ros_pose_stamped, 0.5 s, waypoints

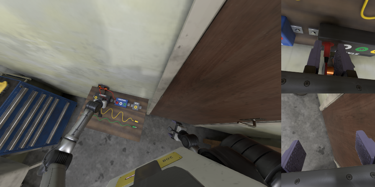R 116 -249 83, 48 9 -87, 72 -61 33, 94. L 528 191 58, 41 -28 -87, 57 82 0, 26. Base. Camera 210 -20 855, 32 -12 -94, -36 -93 0
right_pose: {position: {x: 0.1157, y: -0.2493, z: 0.0830}, orientation: {x: 0.864, y: 0.437, z: 0.241, w: 0.068}}
right_gripper: {position: 0.0940}
left_pose: {position: {x: 0.5276, y: 0.1907, z: 0.0577}, orientation: {x: 0.289, y: 0.922, z: -0.075, w: 0.245}}
left_gripper: {position: 0.0260}
base: {forward: 0.0000, left: 0.0000, turn_left: 0.000}

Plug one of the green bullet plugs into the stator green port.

right_pose: {position: {x: 0.1156, y: -0.2495, z: 0.0829}, orientation: {x: 0.864, y: 0.438, z: 0.241, w: 0.068}}
left_pose: {position: {x: 0.4799, y: 0.2352, z: 0.1085}, orientation: {x: 0.394, y: 0.898, z: -0.010, w: 0.194}}
base: {forward: -0.0001, left: 0.0000, turn_left: 0.000}
